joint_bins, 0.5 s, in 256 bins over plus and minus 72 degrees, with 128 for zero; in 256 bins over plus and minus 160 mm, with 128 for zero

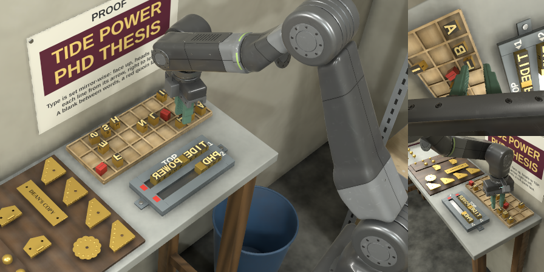R joints -1 40 77 0 63 -64, 597 -54 57, -1 0 -100, -91 42 1, 24. Torso joints 407. Camera -40 883 1149, 37 -60 -71, -80 -59 8

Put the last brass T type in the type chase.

129 130 125 128 128 105 56 128
